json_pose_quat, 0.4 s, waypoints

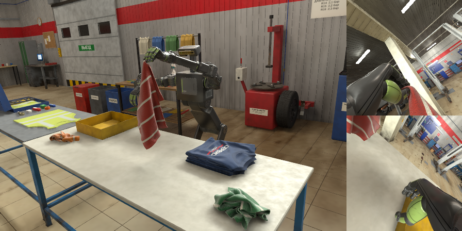R 478 -239 246, 1 -1 -100, 100 0 1, 50, tips 15 14 124, 21 79 125, 4 80 125, -13 80 122, -28 82 109. L 721 141 617, 90 6 -42, -42 -3 -91, 0, tips 16 -34 123, 22 -51 126, 3 -47 126, -12 -47 122, -27 -49 110. Base. Camera 1837 1257 729, -73 -61 -29, -63 78 -6
{"right": {"position": [0.478, -0.239, 0.246], "rotation": [0.004, 0.707, 0.707, 0.000], "gripper": 0.050, "thumb": [0.015, 0.014, 0.124], "index": [0.021, 0.079, 0.125], "middle": [0.004, 0.080, 0.125], "ring": [-0.013, 0.080, 0.122], "little": [-0.028, 0.082, 0.109]}, "left": {"position": [0.721, 0.141, 0.617], "rotation": [0.392, -0.617, 0.576, -0.366], "gripper": 0.000, "thumb": [0.016, -0.034, 0.123], "index": [0.022, -0.051, 0.126], "middle": [0.003, -0.047, 0.126], "ring": [-0.012, -0.047, 0.122], "little": [-0.027, -0.049, 0.110]}, "base": [0.000, 0.000, 0.000]}

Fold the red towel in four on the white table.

{"right": {"position": [0.478, -0.240, 0.246], "thumb": [0.015, 0.014, 0.125], "little": [-0.027, 0.082, 0.109]}, "left": {"position": [0.720, 0.141, 0.617], "thumb": [0.019, -0.066, 0.108], "index": [0.018, -0.028, 0.115], "middle": [0.005, -0.037, 0.120], "ring": [-0.012, -0.048, 0.122], "little": [-0.028, -0.049, 0.109]}}
